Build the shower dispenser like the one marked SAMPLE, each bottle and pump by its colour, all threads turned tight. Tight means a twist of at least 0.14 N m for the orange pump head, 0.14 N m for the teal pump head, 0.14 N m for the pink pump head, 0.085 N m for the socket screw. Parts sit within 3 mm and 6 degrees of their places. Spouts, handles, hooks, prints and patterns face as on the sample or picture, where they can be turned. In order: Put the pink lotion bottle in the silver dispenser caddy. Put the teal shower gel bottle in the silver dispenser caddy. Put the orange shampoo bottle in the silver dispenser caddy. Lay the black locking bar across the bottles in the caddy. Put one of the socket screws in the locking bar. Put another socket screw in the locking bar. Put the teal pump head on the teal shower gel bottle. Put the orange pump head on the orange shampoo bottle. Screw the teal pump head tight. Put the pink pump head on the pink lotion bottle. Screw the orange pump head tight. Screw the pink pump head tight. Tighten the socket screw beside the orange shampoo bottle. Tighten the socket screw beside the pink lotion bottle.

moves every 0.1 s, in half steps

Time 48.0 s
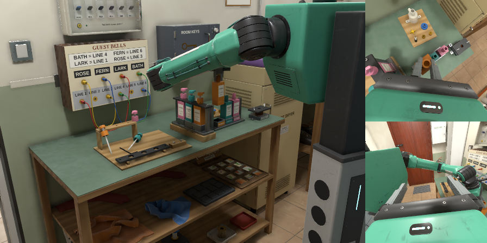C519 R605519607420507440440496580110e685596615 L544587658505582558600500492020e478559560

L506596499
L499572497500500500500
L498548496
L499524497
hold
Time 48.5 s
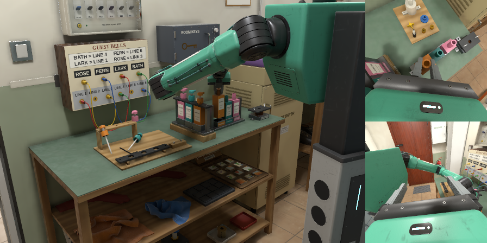C519 R605519607420507440440496580110e685596615 L544602658505582558600500492020e480567556

hold
hold
hold
hold
L498498496
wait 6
L503506499502500501500
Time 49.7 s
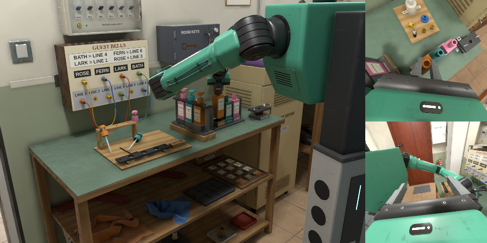C519 R605519607420507440440496580110e685596615 L544602658505582558600500492020e480567556

L504516500
L504524500502500501500
L503528499
L501530498
L499532497
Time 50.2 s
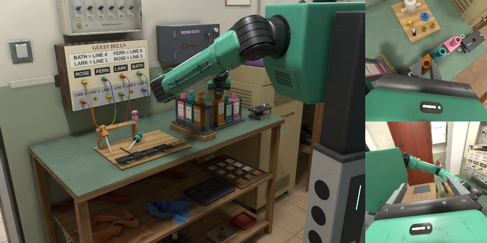C519 R605519607420507440440496580110e685596615 L544609658504581558600500492020e482570555

L499528497
L501520498
L501510498
hold
hold
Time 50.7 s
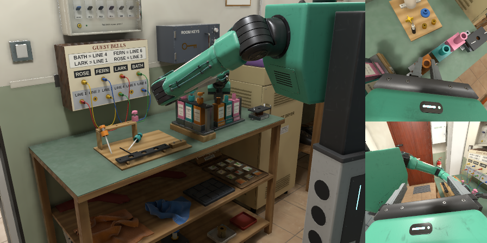C519 R605519607420507440440496580110e685596615 L544614658504581558600500492020e482572554

L499500497500500500522
hold
hold
hold
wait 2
L500482488
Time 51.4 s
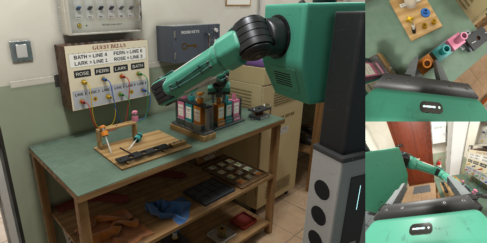C519 R605519607420507440440496580110e685596615 L544614658504581558600500492042e482572554

L499466476e484482495
L490452463499502502500
L480444457498506503520
L466434450494508506500
L453428444490512508500
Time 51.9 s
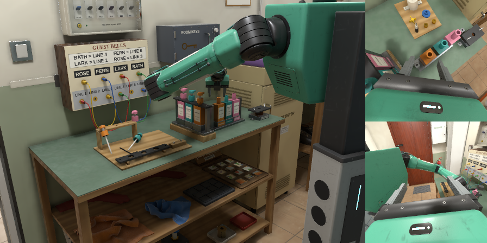C519 R605519607420507440440496580110e685596614 L540602649504582557599502489062e475565549

L440422438489514510500
L431420430486516510500
L426430422485518512500
L421444419484520514500
L421474419484520511500
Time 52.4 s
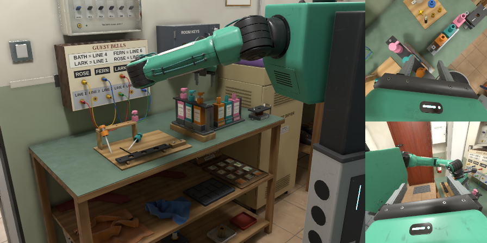C519 R605519607420507440440496580110e685596614 L522584631503589546596510474062e462550534

L421498419485520509500
L420526418483520508500e472462406
L420544418483520508500
L420556418484520506500
L419560415484522506500
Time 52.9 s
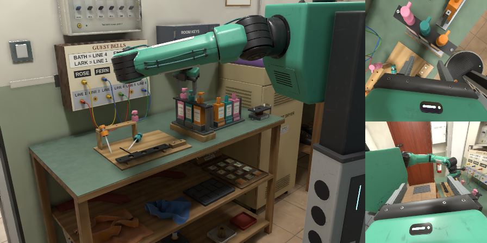C519 R605519607420507440440496580110e685596614 L501591610504595532588511455062e455540509

L421560416484522506500
L419560415484522506500
L421560419484522506500
L420562418484522506500
L421562419484520506500
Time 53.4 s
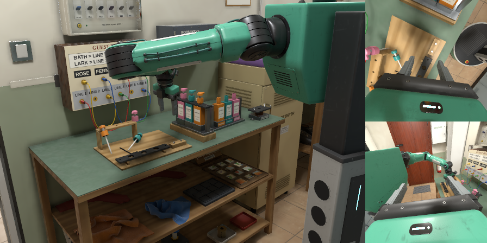C519 R605519607420507440440496580110e685596614 L479608588504598517577508436062e455533490

L421562419484520506500
L421562419484522506500
L425560421485520505500
L436554433488518504500
L449550446490514505500
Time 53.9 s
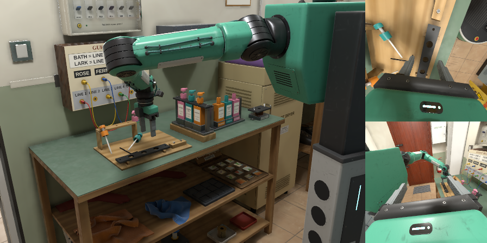C519 R604519607420507440440496580110e685596614 L459625567502600503564501423062e457529481

L470544469
L488540485496504502500
L500522496
hold
hold
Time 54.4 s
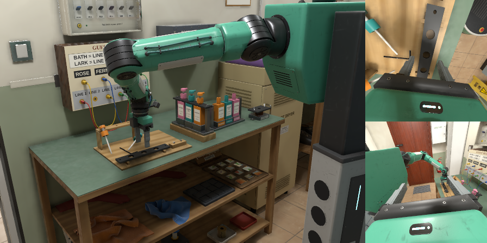C519 R604519607420507440440496580110e685596614 L454633563500600499560499420062e457531482

L501498498
hold
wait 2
L503496499
hold
hold
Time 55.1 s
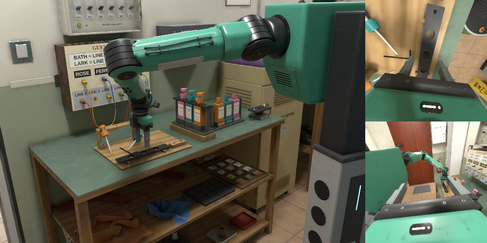C519 R605519607420507440440496580110e685596614 L454633563500600499560500420062e457531482

hold
hold
L503498499
L504498500
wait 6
L503510499
L504524500
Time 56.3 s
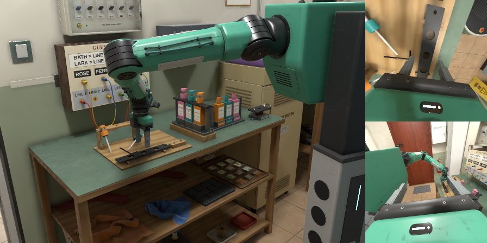C519 R605519607420507440440496580110e685596614 L455634563500600500560500420062e457532482

L504534500
L503536499502500501500
L502534497
L504528498
L503514499
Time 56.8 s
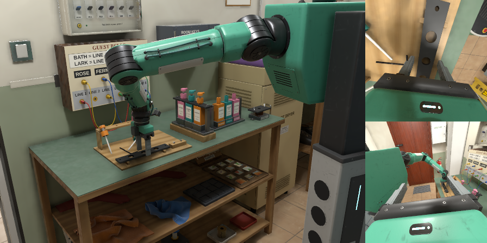C519 R604519607420507440440496580110e685596614 L455643563500600500560500420062e457536485

hold
hold
L503496499500500500460
L503498499500500500460
L503498499500500500460
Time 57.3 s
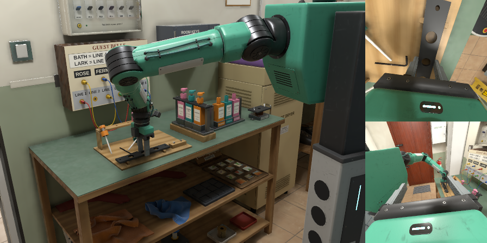C519 R605519607420507440440496580110e685596614 L455644563500600500560500420041e457537485

L503498499500500500490
L501498498500500500490
L501498498500500500490
hold
L503498499
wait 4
L503480499
L504460500
L511438509
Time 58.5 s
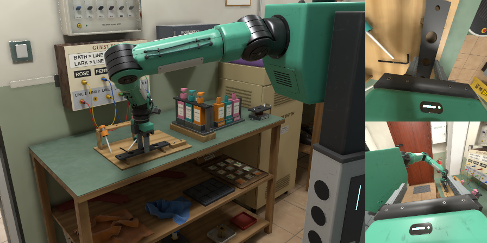C519 R604519607420507440440496580110e685596614 L455639564500600500560500420041e457535484

L525424521
L544414540500498500500
L558412554e495500523
L566410564e493506541
L566410564
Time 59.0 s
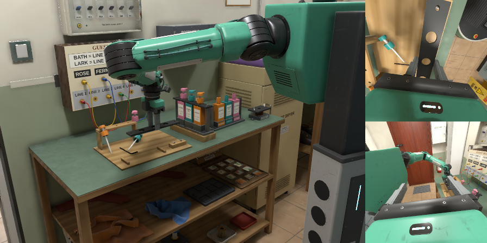C519 R605519607420507440440496580110e685596614 L468617577500600500561500421041e456533487

L568410565
L570412566
L570414566
L571414567498498499500
L570420569
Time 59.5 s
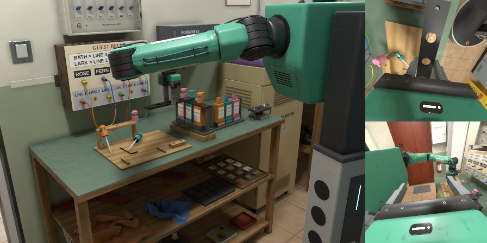C519 R604519607420507440440496580110e685596614 L485594594500600500562500422041e455537504

L572428570
L574448571e513514606
L576466575e518512609
L583482582500498500500
L587490586
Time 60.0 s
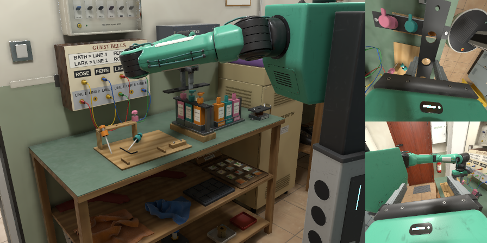C519 R605519607420507440440496580110e685596615 L505584615500600499563499422041e459541531

L592494590
L592494590
L592496590502498501500
L592500590
L591504589500498500500
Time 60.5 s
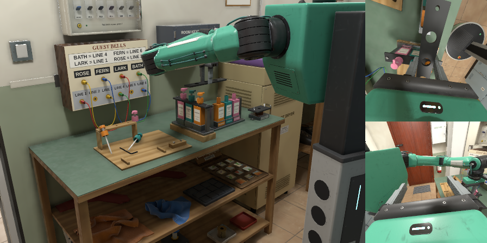C519 R605519607420507440440496580110e685596615 L529584639500600499564499423041e474544562

L591510589
L587524586
L580540582503498499500
L572552572
L559552559
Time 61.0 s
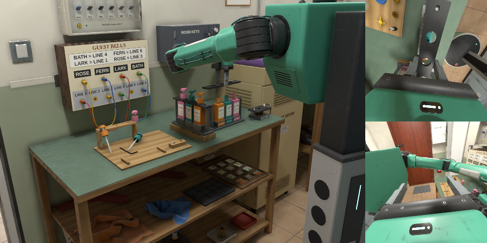C519 R605519607420507440440496580110e685596615 L550593661500600498565499424041e495546583

L544548542
L527542529
L511540512
L503538502
L498524499
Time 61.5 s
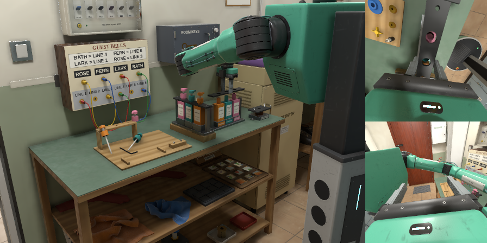C519 R605519607420507440440496580110e685596615 L556604666500600499565499424041e505551588

hold
hold
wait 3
L496496495
hold
L498498496
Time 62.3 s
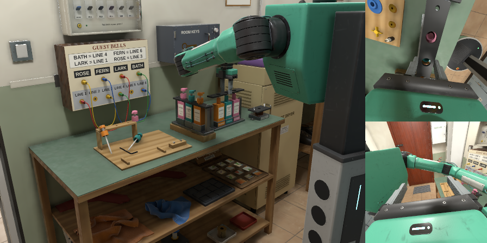C519 R605519607420507440440496580110e685596615 L555605666500600499565500424041e504551588

hold
hold
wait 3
L501506498502498501500
L503516499
L501524498
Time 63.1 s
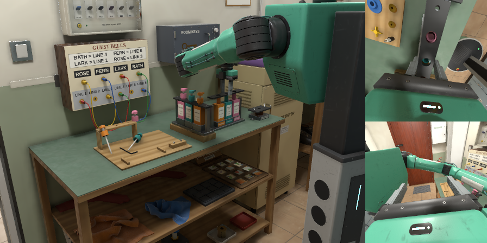C519 R605519607420507440440496580110e685596615 L556607666499600500565500424041e505552588

L499526497
L498526496
L499524497502500501500
L499520497
L499516497
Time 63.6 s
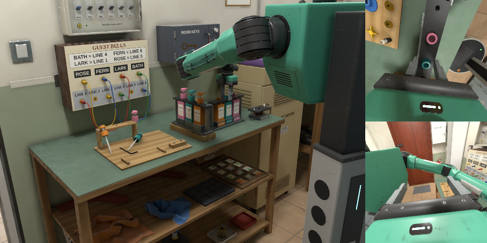C519 R605519607420507440440496580110e685596615 L556613666499600500565501424041e506555587

L499508497
L499502497
hold
hold
L499498497500500500519
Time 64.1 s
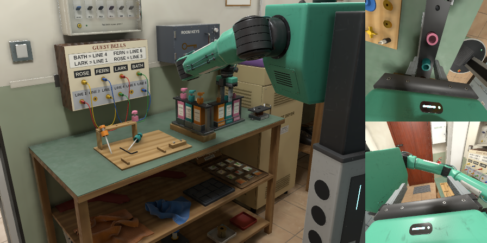C519 R605519607420507440440496580110e685596615 L556615666499600500565501424042e506555587

hold
hold
hold
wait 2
L499480497
L499460497
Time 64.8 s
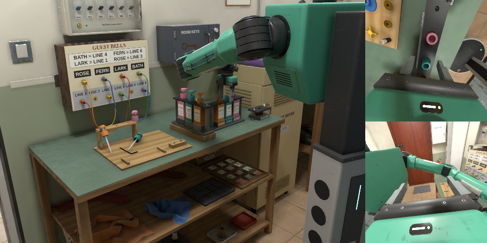C519 R605519607420507440440496580110e685596615 L556613666499600500565501424060e506555587

L499446497
L497446493500502500500
L488458485500508500500
L479470473500516500466
L462470455500526500500
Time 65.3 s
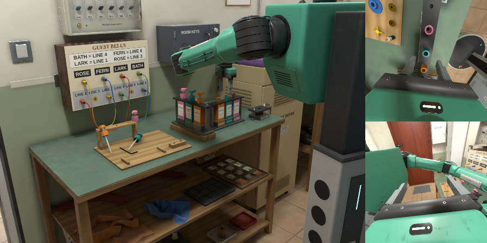C519 R605519607420507440440496580110e685596615 L553602663499600501559501419044e501550586

L447462438500534500500
L432454421500544500500
L424448411498550499500
L418444405498554499500
L418446405498556499500
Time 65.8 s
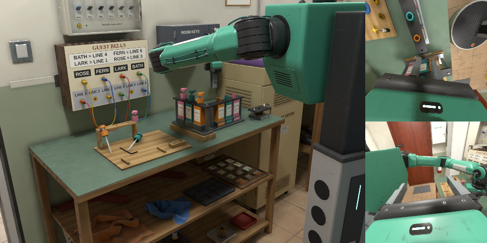C519 R605519607420507440440496580110e685596615 L534590642499600501520501402026e480544570

L419454403500556500500
L419462403499556502500
L420478406499554502500
L426496412498550499500
L435520423498544499500
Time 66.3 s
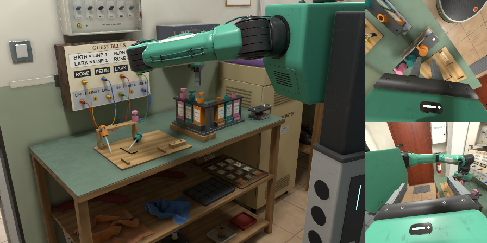C519 R605519607420507440440496580110e685596615 L514584618500600501473501404026e462538544

L443538433497540501500
L447564438499538502500
L445582437500538500500
L443594433500538500500
L443596433500538500500
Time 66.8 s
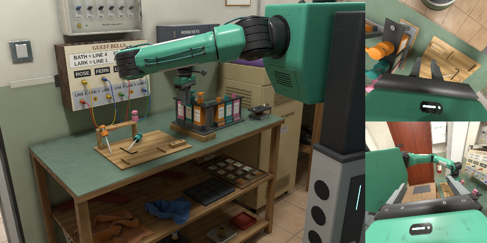C519 R605519607420507440440496580110e685596615 L499604602500600500442500419026e456540521

L447600435500538500500
L451598440500534500500
L455592448500530500500
L463580457502526501500
L478566472502516501500
